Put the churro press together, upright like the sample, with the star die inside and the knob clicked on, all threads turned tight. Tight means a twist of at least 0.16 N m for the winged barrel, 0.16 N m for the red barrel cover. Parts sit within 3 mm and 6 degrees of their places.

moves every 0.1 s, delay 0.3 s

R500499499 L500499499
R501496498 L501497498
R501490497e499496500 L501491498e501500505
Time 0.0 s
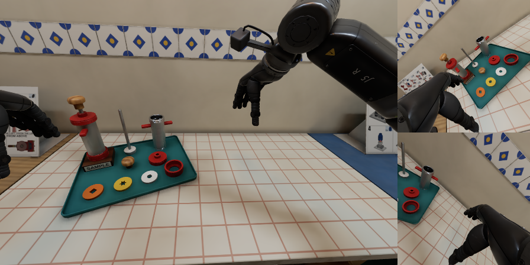C530 R534537349500600500482500598096t515488623i521606624m504606625r487607622l472604602e601527295 L423541307500600500518500402096t515512623i521394624m504394625r487393622l472396602e373530238 E490521

R501483497501500500500e498491500 L501483497501500500500e502496507
R500477497e497484498 L501477497e502490506
R500473497e496479497 L501473497e504485505
R501473498e495479497 L500473498e505484506
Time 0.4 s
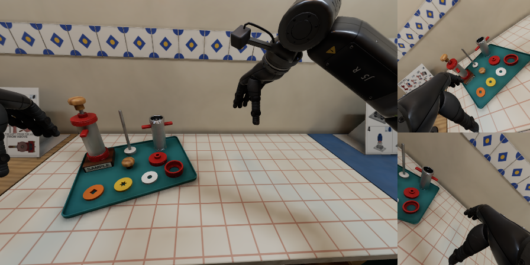C530 R534536349500600500482500598096t515488623i521606624m504606625r487607622l472604602e601528296 L423540307500600500518500402096t515512623i521394624m504394625r487393622l472396602e373531240 E490521

R501476500e496481498 L500476500e504485505
R500477501e497480497 L500477501e504483503
R500477500e498478496 L501477500e504482501
R500478499e499479496 L501478499e503483501
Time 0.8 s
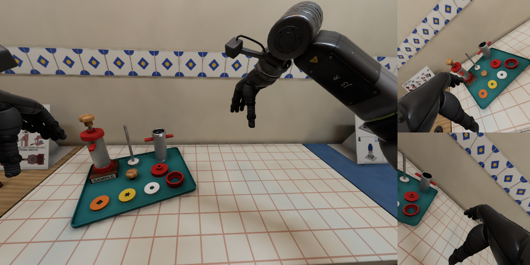C527 R533536355500600501482499598096t515488623i521606624m504606625r487607622l472604602e598531302 L422540313500600501518501402096t515512623i521394624m504394625r487393622l472396602e373536248 E490521

R501480499e499480496 L500479498e503483501
R500479499e499480497 L500479499e503483501
R500479500e499480497 L500479500e503483501
R500478500e498479497 L501478500e503482502
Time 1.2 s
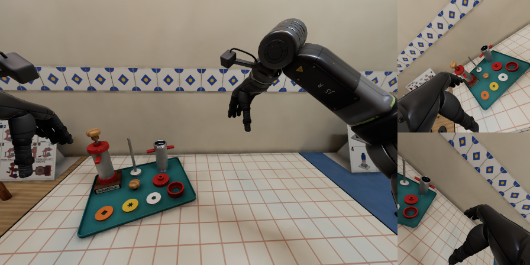C524 R532538360500600500482500598096t515488623i521606624m504606625r487607622l472604602e596533305 L421542318500600501518500402096t515512623i521394624m504394625r487393622l472396602e374540254 E490521

R501479499e499480497 L501479500e503484502
R501480499e499481498 L500480499e503485503
R500479500e499480498 L500479499e503485504
R500480500e499480499 L500479500e503485504
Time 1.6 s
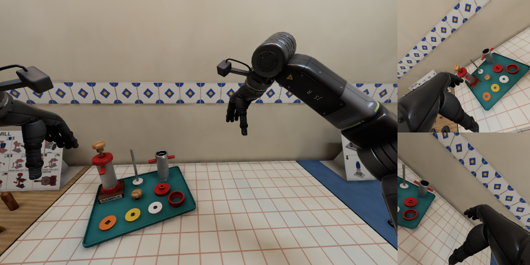C523 R531539364500600500482500598096t515488623i521606624m504606625r487607622l472604602e594533308 L420544322500600500518500402096t515512623i521394624m504394625r487393622l472396602e375542258 E490521

R500484500e500482499 L501483500e502487503
R500489499e500488499 L501489500e503494505
R501495499499500500500 L501496499499500500500e503501506
R501499499
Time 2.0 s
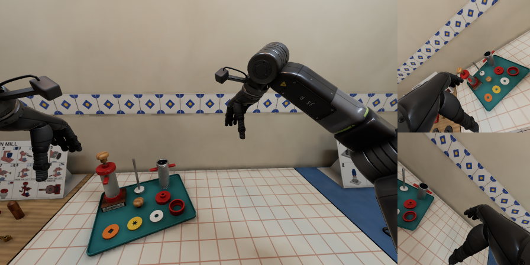C521 R530541368500600501482500598096t515488623i521606624m504606625r487607622l472604602e593536310 L419545326500600501518500402096t515512623i521394624m504394625r487393622l472396602e375547263 E490521

hold
hold
hold
hold
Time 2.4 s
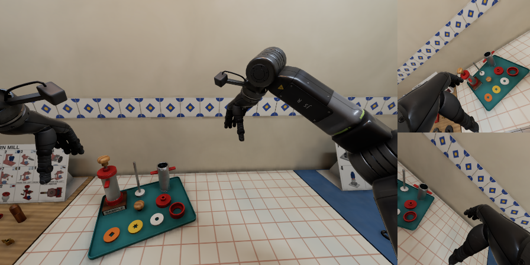C521 R530543368500600499482501598096t515488623i521606624m504606625r487607622l472604602e593535310 L419547326500600499518499402096t515512623i521394624m504394625r487393622l472396602e376548265 E490521

B500500496
B501500486
B502500472
B503501458
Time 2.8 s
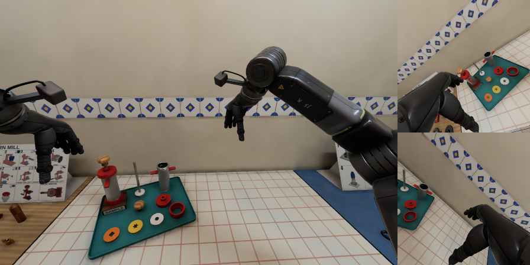C521 R530542368500600500482500598096t515488623i521606624m504606625r487607622l472604602e593535310 L419547326500600500518500402096t515512623i521394624m504394625r487393622l472396602e376548265 E490521

B504501447
B505500438
B506500433
B506501428
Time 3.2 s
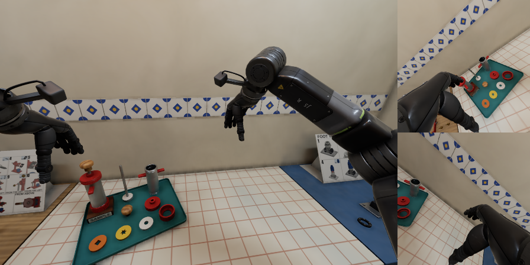C521 R530542368500600500482500598096t515488623i521606624m504606625r487607622l472604602e591535312 L419547326500600500518500402096t515512623i521394624m504394625r487393622l472396602e375548262 E490521

B506501427
B506500430
L500498498 B505500435
B504501443
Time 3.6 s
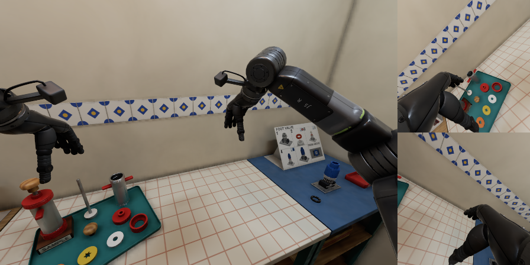C521 R530543368500600500482501598096t515488623i521606624m504606625r487607622l472604602e591535313 L419547326500600499518499402096t515512623i521394624m504394625r487393622l472396602e375548261 E490521

B504501454
B503500465
B501500479
hold
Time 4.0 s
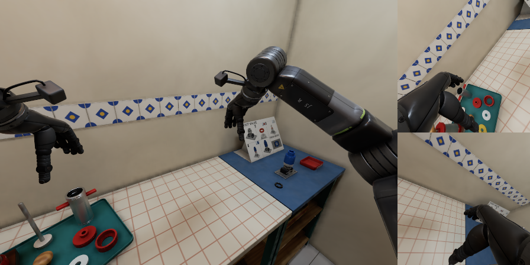C521 R530542368500600500482500598096t515488623i521606624m504606625r487607622l472604602e591535312 L419546326500600499518499402096t515512623i521394624m504394625r487393622l472396602e375548262 E490521

hold
hold
hold
hold
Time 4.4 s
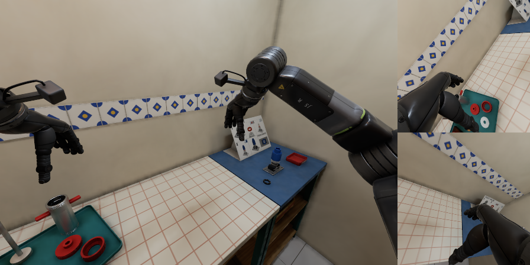C521 R530542368500600500482500598096t515488623i521606624m504606625r487607622l472604602e593535310 L419546326500600499518499402096t515512623i521394624m504394625r487393622l472396602e376548265 E490521

hold
hold
hold
E503500
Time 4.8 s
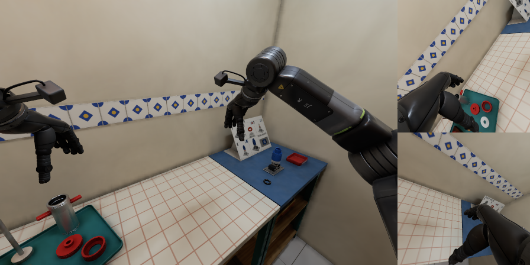C521 R530542368500600500482500598096t515488623i521606624m504606625r487607622l472604602e593535310 L419547326500600500518500402096t515512623i521394624m504394625r487393622l472396602e376548265 E490521

E519500
E548500
E582500
E612500
E631500
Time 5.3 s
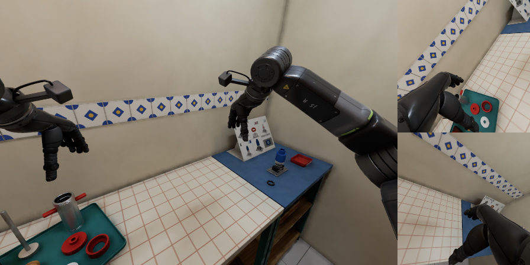C521 R533542368500600500484500599096t515488623i521606624m504606625r487607622l472604602e595535308 L421547328500600500516500401096t515512623i521394624m504394625r487393622l472396602e377548268 E491521

E636500
E628500
E605500
E572500
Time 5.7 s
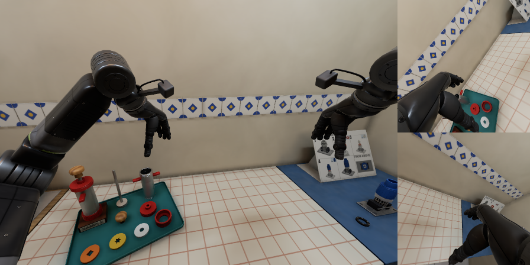C521 R596542335500600500533500594096t515488623i521606624m504606625r487607622l472604602e622535253 L479547354500600499467500406096t515512623i521394624m504394625r487393622l472396602e411548322 E520521

hold
hold
hold
hold
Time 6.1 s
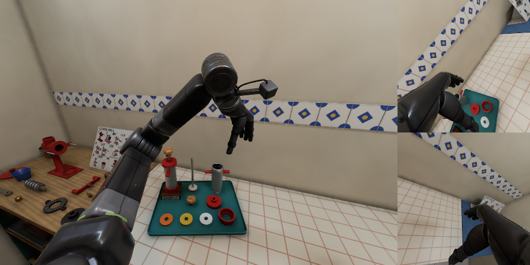C521 R632542284500600500570500571096t515488623i521606624m504606625r487607622l472604602e621535199 L534547351500600499430500429096t515512623i521394624m504394625r487393622l472396602e459548351 E545521

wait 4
Li501500500r500508501l500501501
Li502500500m501500500r500538496l502520507
Lm502500500r502563471l505552498
Li502500500r502554450l507563471
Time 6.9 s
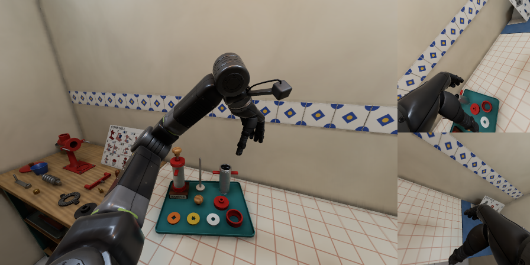C521 R634542280500600500572500569096t515488623i521606624m504606625r487607622l472604602e620535195 L538547350500600499428500431096t515512623i521394624m504394625r487393622l472396602e463548352 E547521

Lr503528451l505542452
Lr501505472
Ll501500484
Lr500500497l501500498
